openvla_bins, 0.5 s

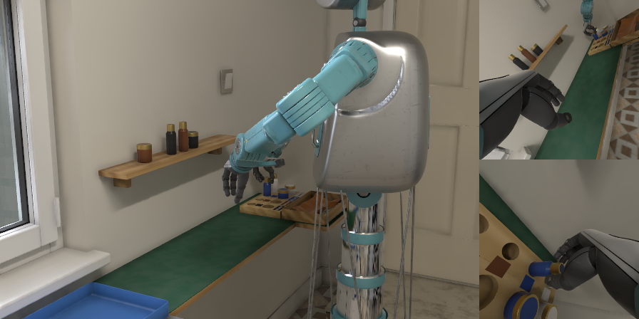R 108 82 2369, 24 84 49, -78 -13 61, 36, tips 15 21 125, 22 72 125, 4 73 125. L -14 98 1604, -9 89 44, 36 44 -82, 26, tips 15 -27 124, 21 -67 125, 4 -68 125. Base. Camera 678, -1 -98 -21

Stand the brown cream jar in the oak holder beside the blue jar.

128 110 124 128 128 128 146 128 120 128 128 137 127 129 136 128 128 128 128 128 128 128 70 128 128 128 128 128 128 128 128 128 128 128 128
